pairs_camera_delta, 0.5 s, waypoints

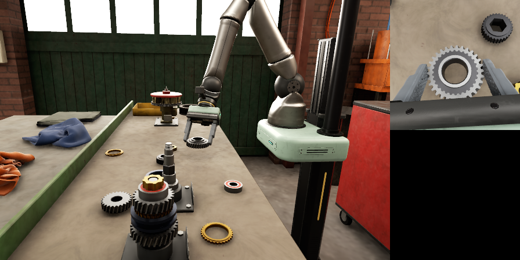R 10 33 883, -23 88 -41, -95 -10 31, 75. Base. Camera 328, 2 -96 -27

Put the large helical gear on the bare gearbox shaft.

position x=-24 y=-35 z=-119 rotation rx=-0.1 ry=-3.5 rz=-0.9 grip=-10
